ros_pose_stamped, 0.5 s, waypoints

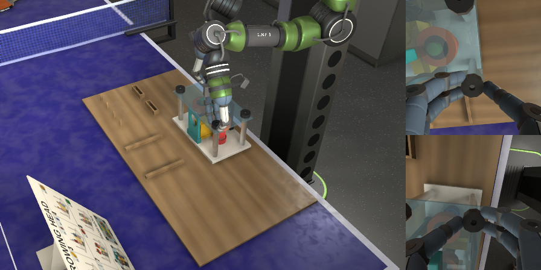R 315 4 146, -1 0 -100, -98 -21 1, 22, tips 0 -21 145, 12 18 146, -12 18 146. L 414 204 146, 0 -1 -100, 21 98 -1, 21, tips 0 20 144, 12 -19 146, -12 -18 146. Base. Camera 948 938 901, -42 -62 -66, -84 54 2
right_pose: {position: {x: 0.3155, y: 0.0040, z: 0.1458}, orientation: {x: 0.777, y: -0.630, z: -0.004, w: 0.005}}
right_gripper: {position: 0.0217}
right_thumb: {thumb_x: 0.0000, thumb_y: -0.0210, thumb_z: 0.1447}
right_index: {index_x: 0.0115, index_y: 0.0177, index_z: 0.1456}
right_middle: {middle_x: -0.0115, middle_y: 0.0179, middle_z: 0.1462}
left_pose: {position: {x: 0.4136, y: 0.2036, z: 0.1456}, orientation: {x: 0.107, y: 0.994, z: -0.003, w: 0.001}}
left_gripper: {position: 0.0209}
left_thumb: {thumb_x: 0.0000, thumb_y: 0.0196, thumb_z: 0.1444}
left_index: {index_x: 0.0115, index_y: -0.0186, index_z: 0.1455}
left_middle: {middle_x: -0.0115, middle_y: -0.0182, middle_z: 0.1458}
base: {forward: 0.0000, left: 0.0000, turn_left: 0.000}

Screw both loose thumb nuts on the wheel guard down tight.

right_pose: {position: {x: 0.3161, y: 0.0026, z: 0.1467}, orientation: {x: 0.323, y: -0.947, z: 0.001, w: 0.000}}
right_gripper: {position: 0.0067}
right_thumb: {thumb_x: 0.0000, thumb_y: -0.0146, thumb_z: 0.1426}
right_index: {index_x: 0.0115, index_y: 0.0139, index_z: 0.1446}
right_middle: {middle_x: -0.0115, middle_y: 0.0134, middle_z: 0.1448}
left_pose: {position: {x: 0.4149, y: 0.2031, z: 0.1461}, orientation: {x: 0.619, y: 0.785, z: 0.000, w: -0.001}}
left_gripper: {position: 0.0059}
left_thumb: {thumb_x: 0.0000, thumb_y: 0.0144, thumb_z: 0.1426}
left_index: {index_x: 0.0115, index_y: -0.0147, index_z: 0.1444}
left_middle: {middle_x: -0.0115, middle_y: -0.0137, middle_z: 0.1445}
base: {forward: 0.0000, left: -0.0001, turn_left: 0.000}
